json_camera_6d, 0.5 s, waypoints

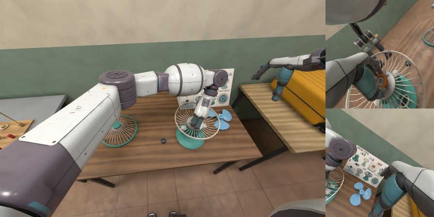R 463 -101 530, 0 64 77, -7 -77 64, 119, tips 21 -14 152, 30 130 154, 6 130 155. L 194 70 676, 0 63 78, 36 -72 59, 44, tips 22 -25 153, 34 -90 154, 9 -89 155. Camera 759, 0 -64 -77
{"right": {"position": [0.463, -0.101, 0.530], "rotation": [-0.997, 0.055, -0.046, -0.072, -0.767, 0.637], "gripper": 0.119, "thumb": [0.021, -0.014, 0.152], "index": [0.030, 0.130, 0.154], "middle": [0.006, 0.130, 0.155]}, "left": {"position": [0.194, 0.070, 0.676], "rotation": [-0.933, -0.280, 0.228, 0.361, -0.724, 0.588], "gripper": 0.044, "thumb": [0.022, -0.025, 0.153], "index": [0.034, -0.090, 0.154], "middle": [0.009, -0.089, 0.155]}}

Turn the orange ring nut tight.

{"right": {"position": [0.463, -0.101, 0.530], "rotation": [-0.997, 0.054, -0.046, -0.071, -0.767, 0.637], "gripper": 0.119, "thumb": [0.021, -0.014, 0.152], "index": [0.030, 0.130, 0.154], "middle": [0.006, 0.130, 0.155]}, "left": {"position": [0.195, 0.068, 0.676], "rotation": [-0.929, 0.286, -0.236, -0.371, -0.724, 0.582], "gripper": 0.053, "thumb": [0.023, -0.020, 0.153], "index": [0.034, -0.096, 0.154], "middle": [0.009, -0.095, 0.155]}}
